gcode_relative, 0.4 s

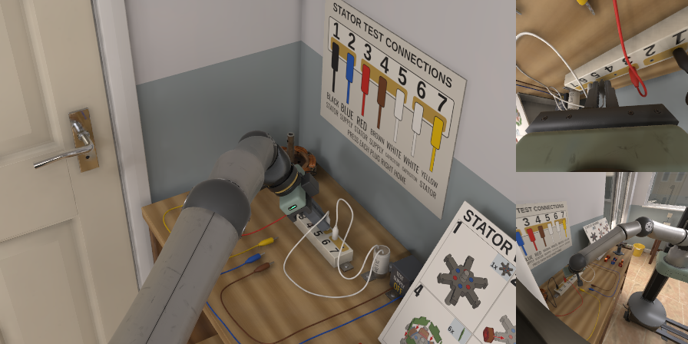R 475 -607 871, -29 -52 -81, 87 -50 1, 10. Camera -467 28 1859, 71 -37 -60, -47 -88 -2

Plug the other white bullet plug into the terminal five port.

G91 G1 X0.3 Y0.2 Z-1.0 A0.1 B0.2 C0.0 S0.3
